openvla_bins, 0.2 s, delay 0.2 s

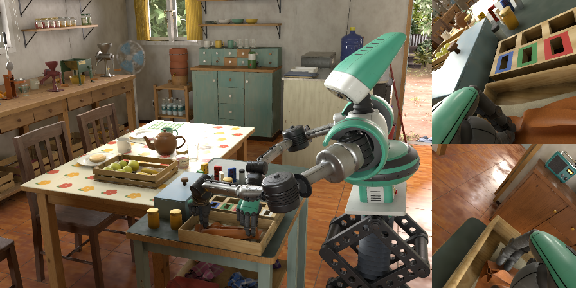R 130 302 1586, 2 95 30, -34 29 -90, 29, tips 15 24 124, 24 68 125, 6 68 125, -10 40 66, -22 39 59. L -42 292 1653, 3 95 30, 15 29 -95, 0, tips 16 -40 125, 24 -48 125, 6 -49 126, -10 -43 56, -22 -42 51. Base. Camera 1594, -2 -96 -29

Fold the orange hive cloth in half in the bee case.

128 128 128 128 128 128 45 128 129 128 128 126 128 128 126 128 128 128 128 128 128 128 128 128 128 128 128 128 0 128 128 128 128 128 128 128 128 128 128 128 128 128 128 128 128 128 128
